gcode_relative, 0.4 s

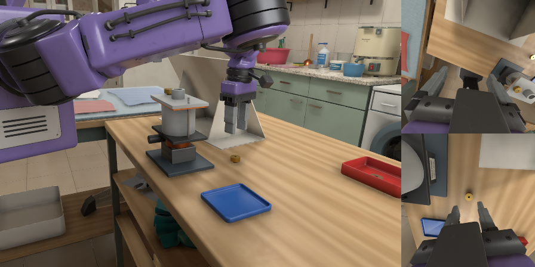R 525 -217 102, -1 0 -100, 100 9 -1, 44. L 491 145 259, 0 0 -100, 0 -100 0, 94. Base. Camera -65 -711 328, 65 70 -31, 74 -68 2

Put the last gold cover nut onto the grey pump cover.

T1 G91 G1 X1.4 Y-0.2 Z-19.9 A-0.3 B-0.1 C1.8 S43.5
T2 G91 G1 X0.2 Y1.0 Z-0.3
